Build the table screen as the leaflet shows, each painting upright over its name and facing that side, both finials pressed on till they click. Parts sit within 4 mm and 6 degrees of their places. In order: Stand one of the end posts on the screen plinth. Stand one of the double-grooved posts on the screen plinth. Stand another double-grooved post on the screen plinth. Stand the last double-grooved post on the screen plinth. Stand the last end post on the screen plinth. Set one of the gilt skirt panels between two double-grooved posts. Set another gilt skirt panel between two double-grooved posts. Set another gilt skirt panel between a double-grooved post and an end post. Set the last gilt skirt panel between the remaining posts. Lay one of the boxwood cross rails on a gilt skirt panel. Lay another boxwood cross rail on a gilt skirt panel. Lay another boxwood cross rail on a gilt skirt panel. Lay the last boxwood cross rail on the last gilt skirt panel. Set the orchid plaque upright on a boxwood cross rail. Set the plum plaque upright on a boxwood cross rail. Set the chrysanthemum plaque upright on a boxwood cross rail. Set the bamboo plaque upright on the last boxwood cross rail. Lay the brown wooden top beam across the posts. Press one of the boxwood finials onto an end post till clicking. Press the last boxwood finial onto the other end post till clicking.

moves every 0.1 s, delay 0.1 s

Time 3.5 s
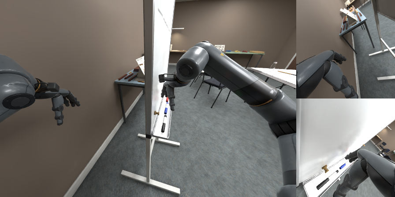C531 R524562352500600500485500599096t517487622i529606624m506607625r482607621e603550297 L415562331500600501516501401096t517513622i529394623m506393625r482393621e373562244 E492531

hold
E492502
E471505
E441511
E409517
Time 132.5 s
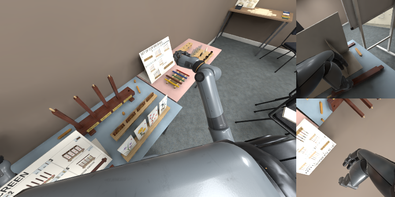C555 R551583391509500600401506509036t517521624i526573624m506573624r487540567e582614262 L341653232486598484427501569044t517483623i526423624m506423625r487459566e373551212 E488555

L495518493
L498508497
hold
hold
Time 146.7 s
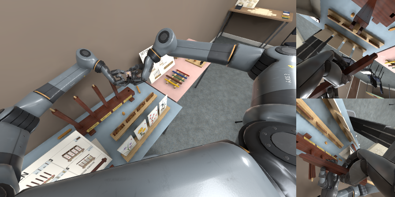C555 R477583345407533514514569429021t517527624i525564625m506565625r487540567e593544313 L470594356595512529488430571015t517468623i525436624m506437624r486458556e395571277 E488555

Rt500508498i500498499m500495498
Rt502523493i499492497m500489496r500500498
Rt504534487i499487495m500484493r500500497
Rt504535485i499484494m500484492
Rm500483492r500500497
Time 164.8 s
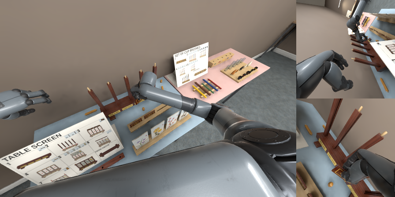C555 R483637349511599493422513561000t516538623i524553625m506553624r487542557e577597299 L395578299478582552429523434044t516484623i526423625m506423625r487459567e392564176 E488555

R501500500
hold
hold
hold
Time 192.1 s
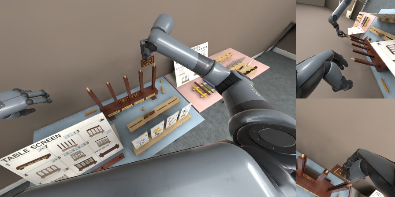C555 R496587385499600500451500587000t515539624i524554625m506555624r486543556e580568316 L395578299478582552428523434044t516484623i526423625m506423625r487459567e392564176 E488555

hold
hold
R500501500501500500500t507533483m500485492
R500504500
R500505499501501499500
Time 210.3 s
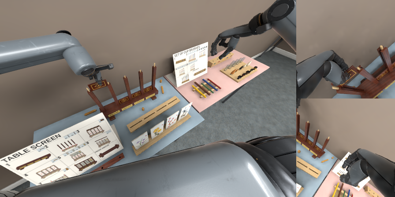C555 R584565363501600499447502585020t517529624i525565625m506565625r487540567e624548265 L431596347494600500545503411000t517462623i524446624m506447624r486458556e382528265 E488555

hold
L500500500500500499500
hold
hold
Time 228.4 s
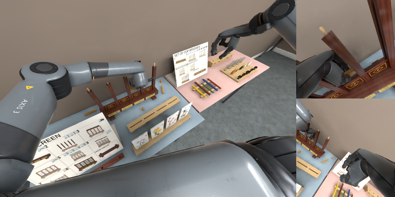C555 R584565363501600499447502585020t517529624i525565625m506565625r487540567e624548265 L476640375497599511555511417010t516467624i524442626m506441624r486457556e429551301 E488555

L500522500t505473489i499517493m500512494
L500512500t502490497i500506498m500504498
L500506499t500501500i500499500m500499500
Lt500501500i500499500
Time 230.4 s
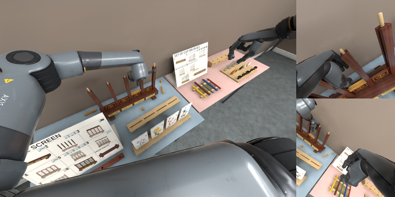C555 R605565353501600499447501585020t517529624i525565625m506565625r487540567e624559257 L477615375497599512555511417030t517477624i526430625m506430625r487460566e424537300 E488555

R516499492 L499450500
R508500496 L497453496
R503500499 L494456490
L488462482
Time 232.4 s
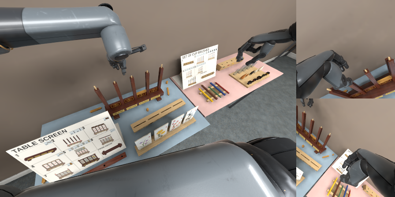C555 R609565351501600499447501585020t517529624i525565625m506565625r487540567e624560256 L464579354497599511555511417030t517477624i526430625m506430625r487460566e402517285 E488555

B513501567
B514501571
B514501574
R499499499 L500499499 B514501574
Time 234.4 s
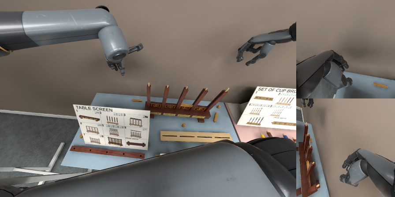C555 R610565351501600499447502585020t517529624i525565625m506565625r487540567e624560255 L460582355502600509561506421032t517478624i526430625m506429625r487460566e401519284 E488555

L462530509493479486500
L461531508492477485500
L465528504493476487500
L470524500493475489500
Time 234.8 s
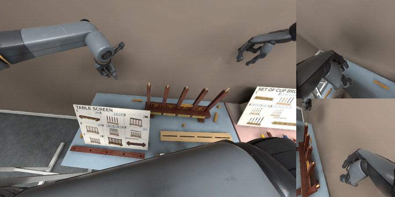C555 R610565351501600499447502585020t517529624i525565625m506565625r487540567e625560255 L443597359523597502584481450032t517478624i526429625m506429625r487460566e394529281 E488555

L476521495493474490500
L480519492494473491500
L480518491494473492500
L479518490493473492500
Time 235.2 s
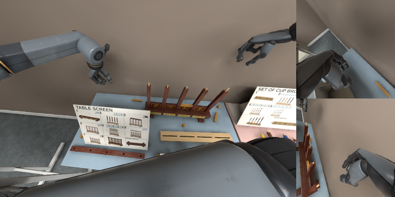C555 R610565351501600499447502585020t517529624i525565625m506565625r487540567e624560255 L434605356536593505593465489032t517478624i526429625m506429625r487460566e391535279 E488555

L480518490493473491500
L480518491493474491500
L480518491493474492500
L481518490493473492500
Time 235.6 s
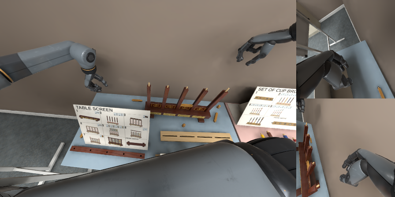C555 R610565351501600499447502585020t517529624i525565625m506565625r487540567e624560255 L425613352545588512583454531032t517478624i526429625m506429625r487460566e388541276 E488555

L481518490493473492500
L480517490494474492500
L480518489493473493500
L480519488492473495500
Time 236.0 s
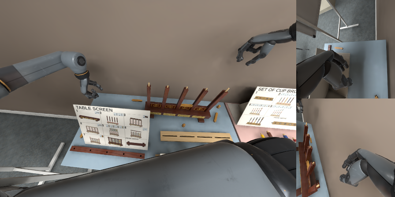C555 R610565351501600499447502585020t517529624i525565625m506565625r487540567e624560255 L417621348548585523556450566032t517478624i526429625m506429625r487460566e384546272 E488555

L481519487492473497500
L481519487492473498500
L481519487491473499500e497506494
L481519487490473500500
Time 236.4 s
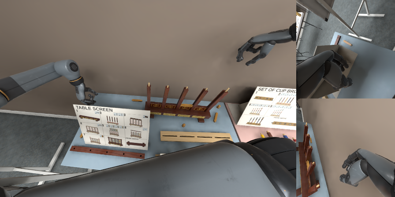C555 R610565351501600499447502585020t517529624i525565625m506565625r487540567e624560255 L408630342540587531521459589032t517478624i526429625m506429625r487460566e383551269 E488555

L481519487490473500500
L481520487491473499500
L480520487491473499500
L480520487490473500500
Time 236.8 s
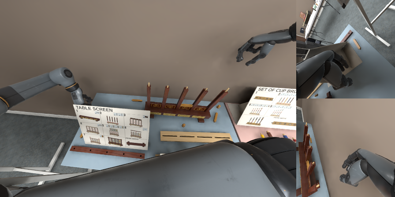C555 R610565351501600499447502585020t517529624i525565625m506565625r487540567e624560255 L399639336527591532481473594032t517478624i526429625m506429625r487460566e382556266 E488555

L481519488490473500500
L481519488491473499500
L482519485491473500500
L483519481490473500500
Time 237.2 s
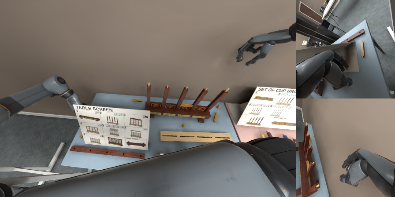C555 R610565351501600499447502585020t517529624i525565625m506565625r487540567e624560255 L390648330515595526443487581032t517478624i526429625m506429625r487460566e381561263 E488555

L485517476490473501500
L487517470490473501500
L488516464489474501500
L490515462489474502500
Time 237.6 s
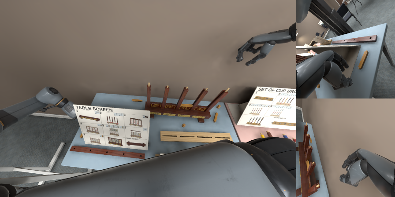C555 R610565351501600499447502585020t517529624i525565625m506565625r487540567e624560255 L384656317505599514415497553032t517478624i526429625m506429625r487460566e378564254 E488555

L492513464490476502500
L492512468491479501500
L494509476493484500500
L497506485496490500500
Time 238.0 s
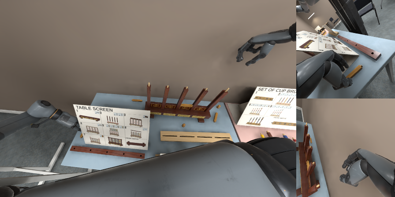C555 R610565351501600499447502585020t517529624i525565625m506565625r487540567e624560256 L380661303501600502403500523032t517478624i526429625m506429625r487460566e375563245 E488555

L498503493498495500500
L499500498499499500500
L500499500
hold
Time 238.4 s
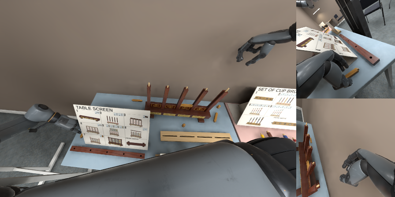C555 R610565351501600499447502585020t517529624i525565625m506565625r487540567e624560255 L380662301500600500402500519032t517478624i526429625m506429625r487460566e374563243 E488555

hold
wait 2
L502504499
L504509499
L505515498
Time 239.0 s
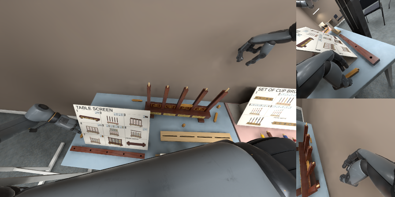C555 R610565351501600499447502585020t517529624i525565625m506565625r487540567e624560255 L380663300500600500402500519032t517478624i526429625m506429625r487460566e375564244 E488555

L506519498500500501500
L505518498
L503516499t500496500i500503500m500503500
L501512500t500493500i499505500m500505500
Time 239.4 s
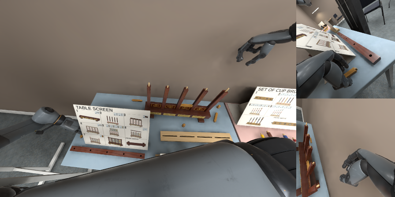C555 R610565351501600499447502585020t517529624i525565625m506565625r487540567e624560255 L383670300500600500402500519032t517478624i526429625m506429625r487460566e376569245 E488555

L501507500i499505500m500505500
L500503499t500494500i499506500m500505500
L500501499t500495500i499506500m500505500
Lt500495500i499506500m500505500
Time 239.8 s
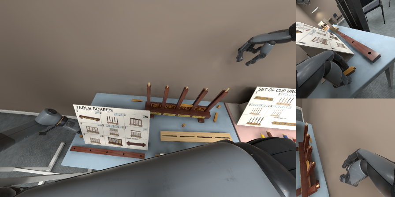C555 R610565351501600499447502585020t517529624i525565625m506565625r487540567e624560255 L383673300499600500402500519019t517470624i525435625m506435625r487460566e377570246 E488555

Lt500494500i499506500m500505500
Lt500498499i500502499m500501499
Lt501486495i499507497m500506497r500500499
Lt503473489i499513495m500511494r500500497
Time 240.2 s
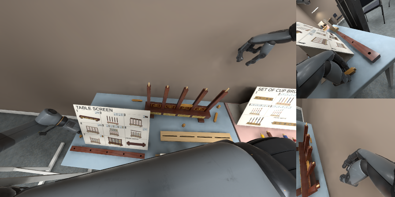C555 R610565351501600499447502585020t517529624i525565625m506565625r487540567e624560255 L383673300499600500402500519013t517468624i525439625m506438625r487460566e377570246 E488555

Lt504465483i499517493m500516492
Lt505467484i499518493r500500497
Lt505468485r500500497
hold
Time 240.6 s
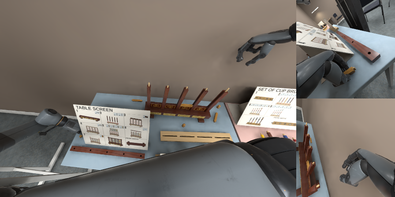C555 R610565351501600499447502585020t517529624i525565625m506565625r487540567e624560255 L383673300499600500402500519010t516465623i525439625m506439624r487459563e377570246 E488555

L500499500r500500497
L499496500
L497491500r500500497
L494482501
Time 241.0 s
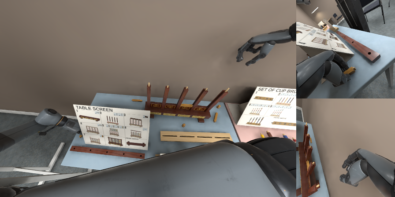C555 R610565351501600499447502585020t517529624i525565625m506565625r487540567e624560255 L382672300500600500402500519010t516465623i525439625m506439624r487459560e376569245 E488555

L492475501
L492477501r500499499
L494483501
L497491500
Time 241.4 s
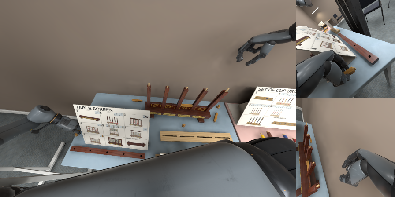C555 R610565351501600499447502585020t517529624i525565625m506565625r487540567e624560255 L380664300499600500402499519010t516465623i525439625m506439624r487459558e375564243 E488555

L499497500r500499499
hold
hold
L502499506500504500500
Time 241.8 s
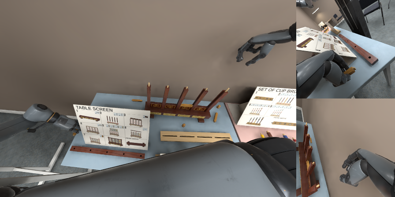C555 R610565351501600499447502585020t517529624i525565625m506565625r487540567e624560255 L379661300499600500402499519010t516465623i525439625m506439624r486458557e374562243 E488555

L504497515501509500500
L507494526501516501500
L511492535501522502500
L514490542502526502500
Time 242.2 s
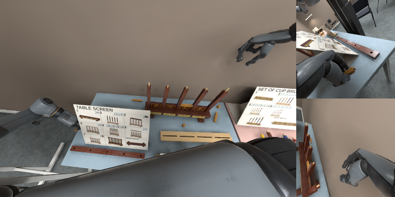C555 R610565351501600499447502585020t517529624i525565625m506565625r487540567e624560256 L382659311499600502409498541010t516465623i525439625m506439624r486458557e378565254 E488555

L517489543502528502500
L520487538501530503500
L524486529501530503500
L528485521501530502500e516487527
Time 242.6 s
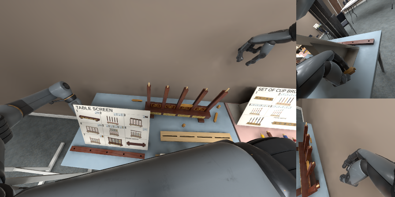C555 R610565351501600499447502585020t517529624i525565625m506565625r487540567e624560255 L390654327497600505436494576010t516465623i525439625m506439624r486458557e388565271 E488555

L531485514500530502500
L533484510499529502500
L534484509499529502500
L534484509499530502500
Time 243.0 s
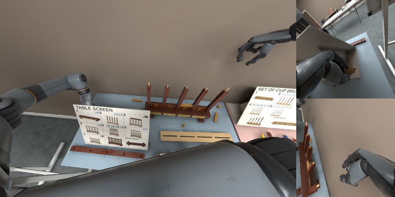C555 R610565351501600499447502585020t517529624i525565625m506565625r487540567e624560255 L404646333497600506476494597010t516465623i525439625m506439624r486458557e393559280 E488555

L533484509499530502500t506468485r500499500
L533484509500529502500
L533484509500529502500
L533484509499529502500
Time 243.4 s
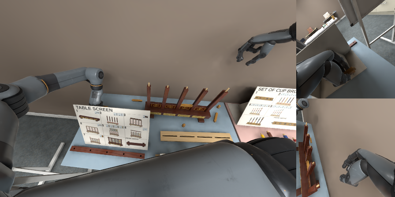C555 R610565351501600499447502585020t517529624i525565625m506565624r487540567e624560255 L419639337496600507522494597010t517465623i525439625m506439624r486457557e400553287 E488555

L533484509499529502500
L533484508499529502500
L533484509499530502500
L533483510500530502500
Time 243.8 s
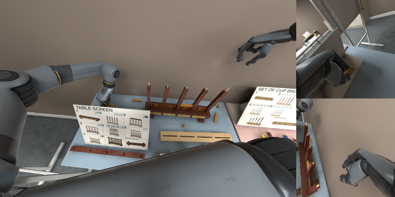C555 R610565351501600499447502585020t517529624i525565625m506565625r487540567e624560255 L434632341497600507563497577010t517465623i525439625m506439624r486457557e408547294 E488555

L534482510500529502500
L535481511499529502500
L535481512500529502500
L536480512500529502500
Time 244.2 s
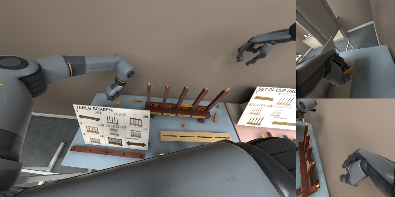C555 R610565351501600499447502585020t517529624i525565625m506565625r487540567e624560255 L449624346497600508591500542010t517465623i525439625m506439624r486457557e418540298 E488555

L536479513500529502500
L536478513500530502500
L536478513500530502500
L537478513499529502500
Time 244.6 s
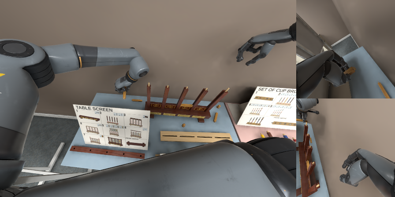C555 R610565351501600499447502585020t517529624i525565625m506565625r487540567e624560255 L465615352497600508600503497010t517465623i525439625m506439624r486457557e427533301 E488555

L537478513499529501500
L536478514500529501500
L536478513500529502500
L536479512500530502500
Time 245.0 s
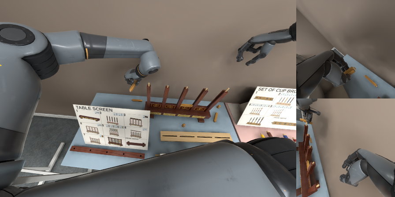C555 R610565351501600499447502585020t517529624i525565625m506565625r487540567e624560255 L480606358498600508591505458010t517465623i525439625m506439624r486457557e433528301 E488555

L536478510500530501500
L534477504499529501500
L532476498499529500500
L530474489499530500500
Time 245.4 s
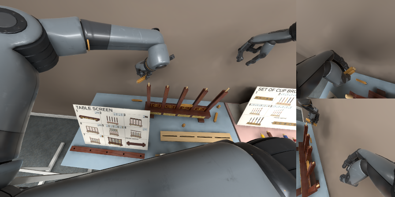C555 R610565351501600499447502585020t517529624i525565625m506565625r487540567e624560255 L496596361499600507563506422010t517465623i525439625m506439624r486457557e437522300 E488555

L528473482499530500500
L528473478498529500500t506469485i498519492
L527474477497528500500
L523482480498525500500
